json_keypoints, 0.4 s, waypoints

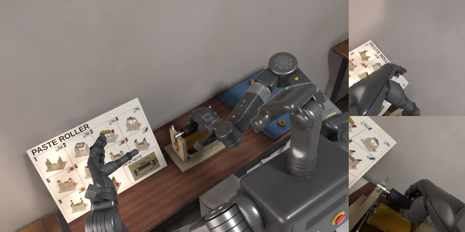R 481 40 133, 55 -2 -84, 84 1 55, 26, tips 14 23 125, 21 64 126, 4 65 126, -13 66 122, -27 62 109. L 355 367 360, 47 -88 7, -88 -47 -3, 96, tips 15 12 123, 21 -106 124, 4 -106 125, -13 -107 122, -28 -104 102. Base. Camera -253 456 1002, 66 -30 -69, -51 -85 -11
{"right": {"points": [415.9, 43.1, 233.9, 462.0, 40.2, 120.7, 500.8, 40.6, 146.0], "thumb": [14.0, 23.3, 124.7], "index": [21.4, 64.1, 125.6], "middle": [3.6, 65.2, 125.6], "ring": [-12.7, 66.2, 121.8], "little": [-27.4, 61.6, 109.1]}, "left": {"points": [298.9, 472.6, 352.3, 303.8, 339.6, 358.6, 406.2, 394.1, 361.7], "thumb": [15.0, 12.0, 123.1], "index": [21.1, -105.6, 124.2], "middle": [4.0, -106.2, 125.3], "ring": [-12.6, -106.9, 121.5], "little": [-28.2, -104.4, 102.2]}, "base": [0.0, 0.0, 0.000]}

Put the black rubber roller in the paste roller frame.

{"right": {"points": [415.3, 42.2, 231.5, 467.7, 39.4, 122.4, 494.1, 39.5, 139.7], "thumb": [16.1, 39.3, 120.7], "index": [20.3, 55.7, 123.6], "middle": [3.8, 61.6, 124.3], "ring": [-12.4, 63.4, 120.8], "little": [-28.4, 61.5, 109.1]}, "left": {"points": [298.8, 472.3, 352.5, 303.8, 339.3, 358.6, 406.1, 393.8, 362.0]}, "base": [-0.2, 0.0, 0.000]}
